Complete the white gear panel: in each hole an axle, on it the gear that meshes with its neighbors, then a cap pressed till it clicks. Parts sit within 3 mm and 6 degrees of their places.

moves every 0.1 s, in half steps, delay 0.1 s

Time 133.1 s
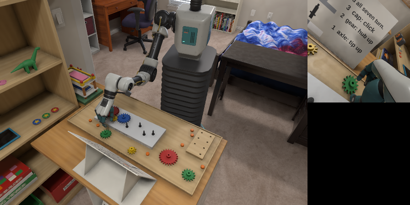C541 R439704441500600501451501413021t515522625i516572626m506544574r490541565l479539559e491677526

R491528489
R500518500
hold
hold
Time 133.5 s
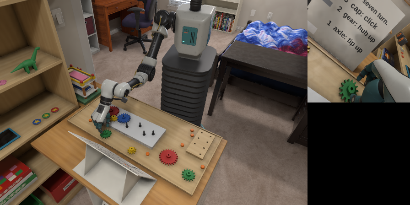C541 R437709438500600500451500413021t515522625i516572626m506544574r490540566l479539560e491676525

R502498500
hold
hold
R504512501t500506500i499494500
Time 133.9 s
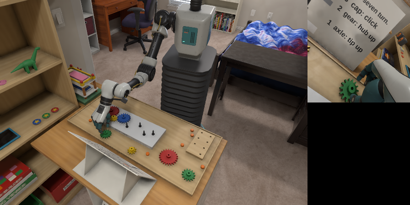C541 R437709438500600500451500413021t515522625i516572626m506544574r490540566l479539560e491676525

R504528501
R504532503t500506500i500494500
R502520502t500505500i500493500
R502510502t500505500i501493500
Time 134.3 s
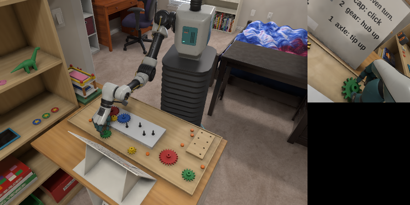C541 R437714438500600500451500413012t515528625i515566626m507544574r490540566l479539560e491677526

Rt500505500i501493500
Rt500503499i501495499
R504494501t500507497i501492497m500500499r500500499l500500499
R504480501t501512496i502488495m500500497r500500497l501500497
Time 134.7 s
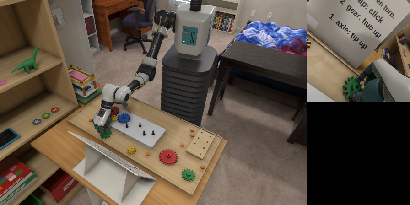C541 R437715438500600499451499413009t515530625i515563626m507544574r490540566l479539560e491677526

R502460500t501513496i502488496
R500438502m500500497r500500497
R502428502m500500497r500500497l501500497
R502434500t502512497m500500497
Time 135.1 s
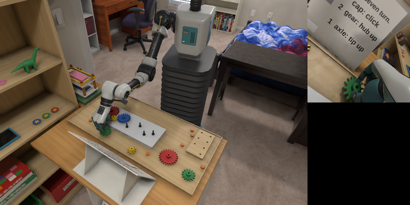C541 R437707438500600500451500413008t514530624i516562625m507544571r490540562l479539557e490676525

R502450500m500500497r500500497
R502470502m500500497r500500497l500500498
hold
Rm500500497r500501498l500501498
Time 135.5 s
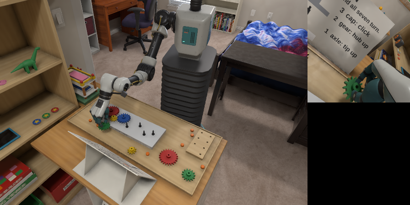C541 R437699438500600500451500413008t515530624i516562626m507544567r491540559l479539554e490674523

hold
Rt502512497m500500497r499501499
B500502500
Rm500501498r499501499l500501499 B502508501
B504518502
